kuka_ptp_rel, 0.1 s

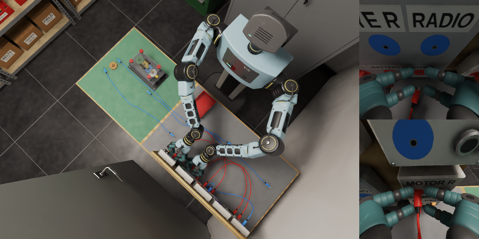R joints 99 -11 -128 60 54 -52 -169, 675 65 1001, 82 -1 -57, -1 -100 0, 15, tips 19 -16 109, 19 15 109, -19 16 110, -19 -16 110. L joints 96 30 -134 85 22 -38 -160, 672 198 916, 80 0 -61, 0 -100 0, 16, tips 19 16 109, 19 -16 109, -19 -15 109, -19 15 109. Torso joints 751. Base. Camera 626 70 2213, -11 -10 -99, -68 73 0

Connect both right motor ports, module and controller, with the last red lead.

R: PTP_REL {A1 2.22, A2 1.15, A3 0.72, A4 4.68, A5 -0.23, A6 -2.05, A7 1.87}
R: GRIP(19.6)
R: SET_middle({middle_x 0.0, middle_y -1.0, middle_z -0.4})
L: PTP_REL {A1 1.85, A2 1.99, A3 -0.31, A4 4.56, A5 -0.37, A6 -2.20, A7 0.13}
L: GRIP(17.8)
L: SET_thumb({thumb_x 0.0, thumb_y -1.5, thumb_z -0.6})
L: SET_index({index_x 0.0, index_y 1.8, index_z -0.7})
